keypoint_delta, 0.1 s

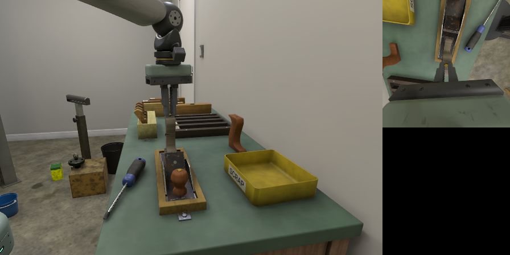R -58 136 588, 0 100 0, -89 0 -45, 8. Camera 287, 0 30 95, 100 0 0

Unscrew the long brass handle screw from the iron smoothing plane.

R500500500487500504513500496
